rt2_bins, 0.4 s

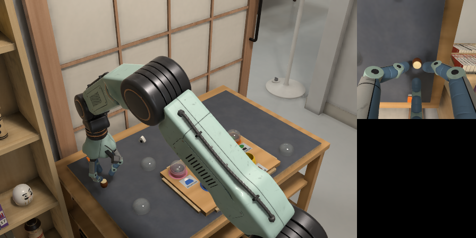R 30 -581 70, 0 0 -100, 87 -50 0, 28, tips 0 -23 146, 18 10 146, -19 11 146. Base. Camera 386 196 861, -52 -62 -58, -76 64 0

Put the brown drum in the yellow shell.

0 129 127 120 128 128 128 195 128 128 128 128 128 128 128 128 128 128 128 128
